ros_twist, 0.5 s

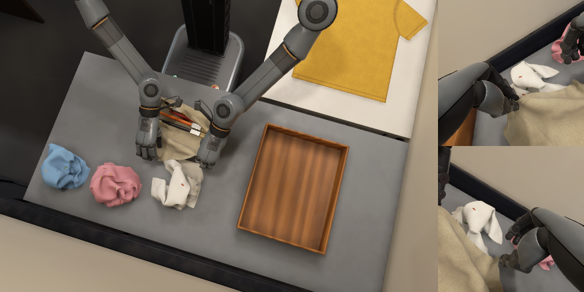R 653 82 81, 34 17 -93, 94 0 34, 30, tips 17 23 123, 26 70 125, 6 70 124, -15 70 121. L 637 237 100, 21 -17 -96, -98 -2 -21, 0, tips 16 -38 124, 24 -51 125, 6 -47 125, -13 -48 121. Base. Camera 787 349 1165, -19 -6 -98, -30 95 0

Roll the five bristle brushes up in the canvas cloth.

right_twist: {linear: {x: -0.009, y: -0.017, z: 0.026}, angular: {x: 0.00, y: 0.13, z: 0.00}}
right_gripper: {position: 0.030}
right_thumb: {thumb_x: 0.000, thumb_y: 0.000, thumb_z: 0.000}
right_index: {index_x: 0.000, index_y: 0.000, index_z: 0.000}
right_middle: {middle_x: 0.000, middle_y: 0.000, middle_z: 0.000}
right_ring: {ring_x: 0.000, ring_y: 0.000, ring_z: 0.000}
left_twist: {linear: {x: 0.000, y: 0.000, z: 0.000}, angular: {x: 0.00, y: 0.00, z: 0.00}}
left_gripper: {position: 0.000}
left_thumb: {thumb_x: 0.000, thumb_y: 0.000, thumb_z: 0.000}
left_index: {index_x: 0.000, index_y: 0.000, index_z: 0.000}
left_middle: {middle_x: 0.000, middle_y: 0.000, middle_z: 0.000}
left_ring: {ring_x: 0.000, ring_y: 0.000, ring_z: 0.000}
cmd_vel: {linear: {x: 0.000, y: 0.000}, angular: {z: 0.000}}
